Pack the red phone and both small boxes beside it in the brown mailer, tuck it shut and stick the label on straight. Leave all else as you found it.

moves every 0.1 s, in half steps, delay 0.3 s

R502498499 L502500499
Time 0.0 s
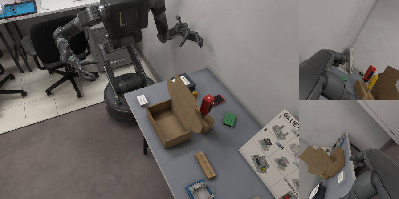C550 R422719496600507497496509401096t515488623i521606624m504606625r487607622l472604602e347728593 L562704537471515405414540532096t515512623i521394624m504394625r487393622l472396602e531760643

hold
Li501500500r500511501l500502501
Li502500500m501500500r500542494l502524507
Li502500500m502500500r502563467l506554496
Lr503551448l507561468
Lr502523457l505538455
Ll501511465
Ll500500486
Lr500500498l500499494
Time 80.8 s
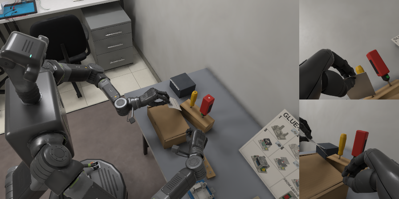C550 R547725390481574564552452571000t516544624i524554625m506550626r490541561l479540555e487702291 L522712427587546514456588482000t515458623i523449625m506447623r490458556l478458551e423716481

L497496503
hold
L498500501497500499500
L501504502491498495500
L502508504487498495500
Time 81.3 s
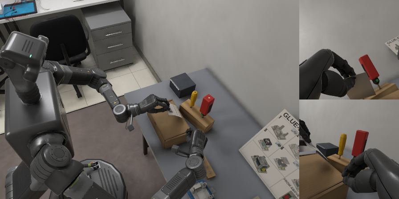C550 R547725391481574564552452571000t516544624i524554625m506550626r490541561l479540555e487702291 L522713419588546513456588482000t515458623i523449625m506447623r490458556l478458551e426717476

L502508504487498495500
R493496518 L499510503489498496500
R485496550503502501500 L496516500
R477494578 L491522499
R476494586 L483526496
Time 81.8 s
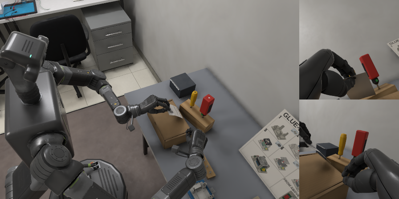C550 R547725390481574564552452571000t516544624i524554625m506550626r490541561l479540555e487702291 L523714419589544511459588475000t515458623i523449625m506447623r490458556l478458551e425719474

R476494586 L478530494
R474498585e522496547 L477532492e488510498
R470502583499500498500e520494546 L482532493
R468510577e517496545 L482534495
R466520558497500499500e508504534 L485534496
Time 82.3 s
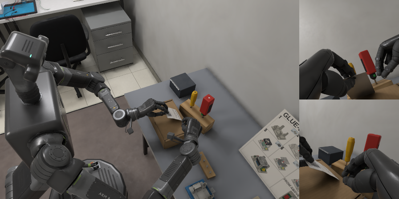C550 R542725407480573565553452570000t516544624i524554625m506550626r490541561l479540555e490704300 L520720419589544510460588473000t515458623i523449625m506447623r490458556l478458551e422723473

R471526530e497512514 L488536497t502480491i497513494m500508496r500499500
R479524507e494514501 L490528498
R488514498e495508498
Rt499503499e497502499
hold
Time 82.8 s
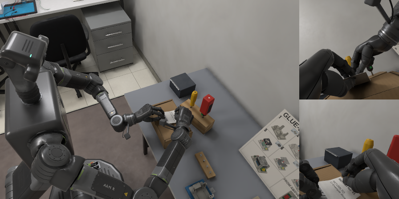C550 R535729424481574564553453571000t516544624i524554625m506550626r490541561l479540555e493704309 L517729417589544510460588473000t515458623i524449625m506447623r490458556l478458551e420726472

hold
Rt500502499 L498498496500496500500
L499498494500494500500
L501498491500492500500
L500498496500492500500
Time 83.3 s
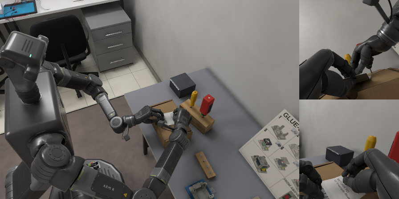C550 R534731423481574564553453570000t516544624i524554625m506550626r490541561l479540555e492705308 L516731417589544510460588473000t515458623i525450624m507446623r490457556l478458551e419726471

L498498496500494500500
L498498501
hold
hold
R498506496t499503500
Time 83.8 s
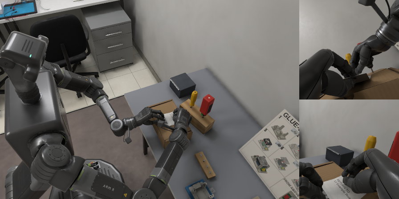C550 R534731423481574564553453570000t516544624i524554625m506550626r490541561l479540555e492705308 L517731416588544516462588471000t515458623i525450624m507446623r490457556l478458551e420728467

R501516493
R500522496t499503499
R499520498t500502499 Lt502484494i497509496m499507497
R499520498 Lt501494498i498503499m500502499
Rt500502499 Lt500501500i500499500m500499500
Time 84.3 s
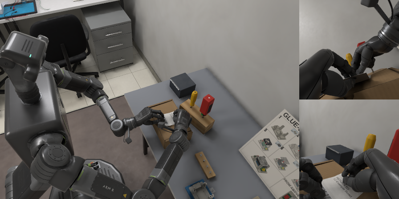C550 R535733423481574565553452570000t516544624i524554625m506551626r490541561l479540555e492706308 L517731416588544516462588471000t515458623i525450624m507447623r490457556l478458551e421728467

Lm500498500
Lt500502500i500498500m500498500
Lt500502500i500498500m500497500
Lt500505500i500493500m500495500r500501501l500501501
Lt500507500i500492500m500495501r500500503l500500503
